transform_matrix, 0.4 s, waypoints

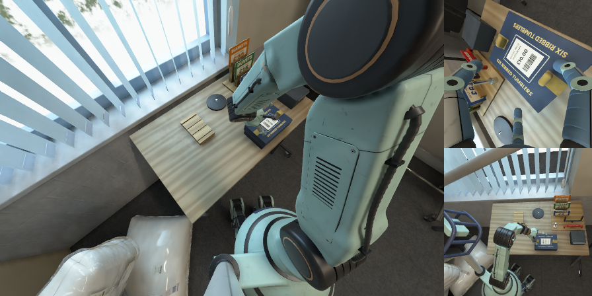R 435 1 124, 38 -51 -77, -47 61 -64, 129, tips 0 -73 146, 63 37 146, -63 36 147. Base. Camera 35 206 690, 42 -3 -91, -7 -100 0
matrix: -0.794 -0.472 0.384 0.435 -0.608 0.608 -0.510 0.001 0.008 -0.639 -0.769 0.124; gripper: 0.129; thumb: 0.000 -0.073 0.146; index: 0.063 0.037 0.146; middle: -0.063 0.036 0.147
base: 0.000 0.000 0.000

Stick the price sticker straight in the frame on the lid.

matrix: -0.792 -0.472 0.387 0.443 -0.610 0.601 -0.516 0.005 0.011 -0.645 -0.764 0.125; gripper: 0.130; index: 0.063 0.037 0.147
